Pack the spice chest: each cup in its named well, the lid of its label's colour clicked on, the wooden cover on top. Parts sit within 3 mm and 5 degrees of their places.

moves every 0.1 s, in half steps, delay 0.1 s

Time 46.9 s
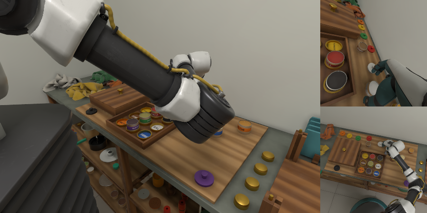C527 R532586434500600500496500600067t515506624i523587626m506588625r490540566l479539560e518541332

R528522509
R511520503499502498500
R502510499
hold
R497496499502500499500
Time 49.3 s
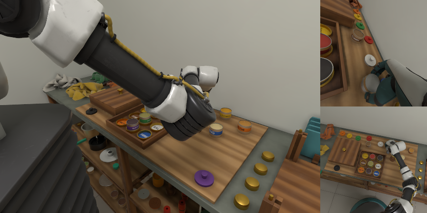C527 R537599436500600500497500600047t515515625i523578626m506575626r490540566l479539560e512546337

Rt500499500i500494500m500500499
Ri500494500
Rt500505499i500498499m500496499
Rt501514498i500496499m500492499r500500498l500501498
Rt502522496i499493498m500489497r500500497l500500497
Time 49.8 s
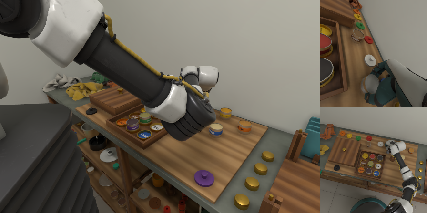C527 R537599436500600500497500600045t515515624i524575625m506574625r490540565l479539559e512546337

R496494498t502522496i499490498
R496478498t501522496m499489497r500500497l501500497
R496460498i499490498r500500497
R490438494l501501498
R480426489r500500497l500500498
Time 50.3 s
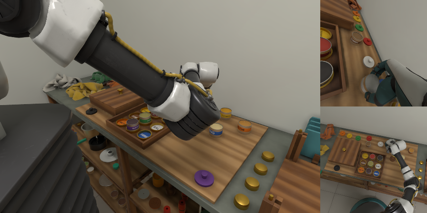C527 R536592436500600500497500600043t515516624i523574625m506573625r491540561l479540555e515543334

R458430476
R434446462r499500497l500500498
R415470452
R408488449
R408496449r500501499l500501499
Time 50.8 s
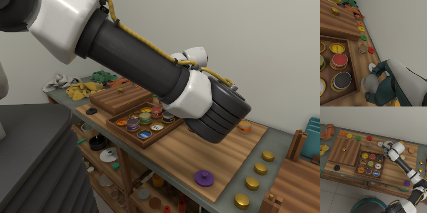C527 R516581425501600500497500600043t515516624i523574625m506573625r490540558l479540552e523537321

R408498449
R408504449
R415512452r500501499l500501499
R433526465
R454540476
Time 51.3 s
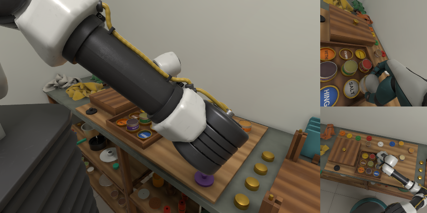C527 R496585413500600501497500600043t515516624i523574625m506573625r490541556l478541551e514547311

R474540487r500502499
R488532495
R496516500
hold
hold
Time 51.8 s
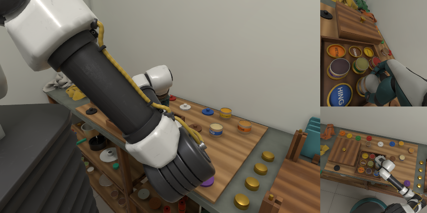C527 R494591412500600500497500600043t515516624i523574625m506573625r490543556l478541551e505554309

hold
hold
R498498501
R499498503
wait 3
R498504501
R498512501
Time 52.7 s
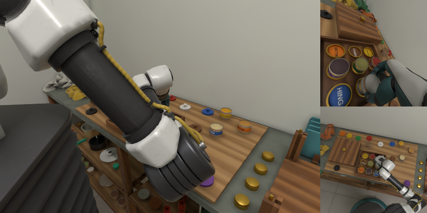C527 R494591412500600500497500600043t515516624i523574625m506573625r490543556l478541551e505555309

R498518501
R497518499
R497518499
R497514499
R498506501
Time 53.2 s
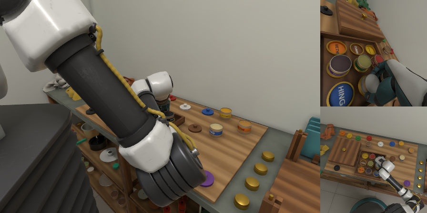C527 R494597412500600500497500600043t515516624i523574625m506573625r490543556l478541551e501557308

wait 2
Rt500516498i499493499m501492498
R498498501t500505500i500497500m500497500
R498496501t500499500i500501500m500501500
R498492501t500497500i500503500m499503500
R498476501t500496500i500505500m500505500
R504462502t500489500i500512500m500515500r500498504l500500503
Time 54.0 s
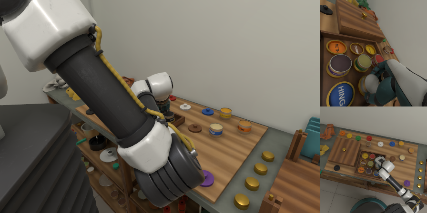C527 R494595412500600500497500600050t515512624i524578625m506576625r490543556l478541551e502556309

R531462510t500492500m500512500l500499503
R565474516500502500500t500496500i500507500m500508500r500498507l501498506
R588484521l500499504
R602490520500502500500
R605492518500502500500r500500502l500500502
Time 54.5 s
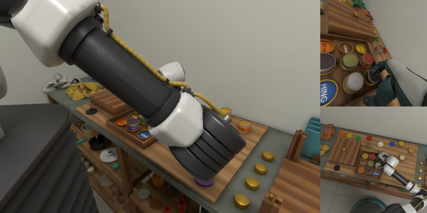C527 R509589415500600500498500600068t515505624i524588626m506588626r490541563l478540557e523536312

R606494512500504500500r500500502
R607496505
R608496500r500500502l501500501
R607496494500502500500
R606498487500504500500
